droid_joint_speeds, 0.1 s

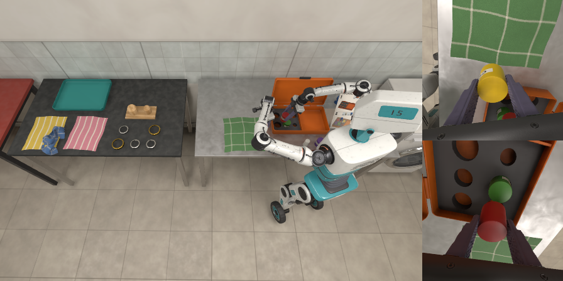R joints 101 4 -107 79 107 -57 -4, 487 111 136, 8 33 -94, -97 26 1, 50. L joints 115 59 -116 101 108 -79 -54, 459 293 176, 0 -14 -99, 100 -2 0, 50. Torso joints 387. Base. Camera -265 929 1530, 46 -15 -87, -32 -95 -1

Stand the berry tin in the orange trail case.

[-0.23, -0.22, 0.08, -0.97, 0.18, -0.14, -0.61, 0.67, 0.01, -0.01, 0.00, 0.00, 0.01, -0.01, 0.01, 0.67, -0.005, 0.000, 0.000, 0.00]
